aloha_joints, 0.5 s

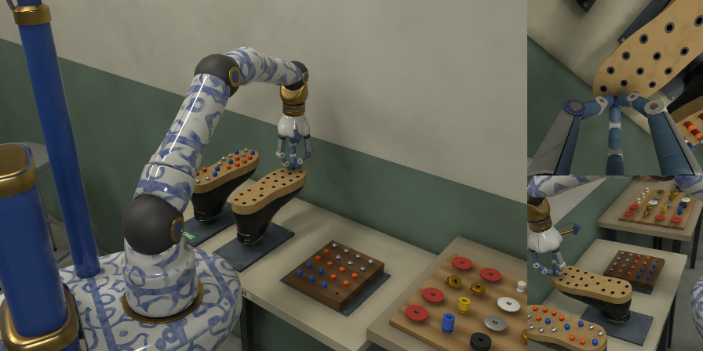R joints -42 49 -13 63 10 69 -97, 537 342 176, -1 -1 -100, -61 79 0, 7, tips 0 -11 146, 11 6 146, -10 5 146. Torso joints 536. Base. Camera -112 -859 862, 37 80 -47, 90 -43 -2
[-0.738, 0.852, -0.221, 1.107, 0.174, 1.211, -1.698, 0.05, 0.000, -0.011, 0.146, 0.011, 0.006, 0.146, -0.010, 0.005, 0.146, 0.536, 0.000, 0.000, 0.000]

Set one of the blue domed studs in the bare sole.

[-0.738, 0.855, -0.220, 1.110, 0.174, 1.205, -1.697, 0.00, 0.000, -0.011, 0.146, 0.011, 0.007, 0.146, -0.010, 0.005, 0.146, 0.536, 0.000, 0.000, 0.000]
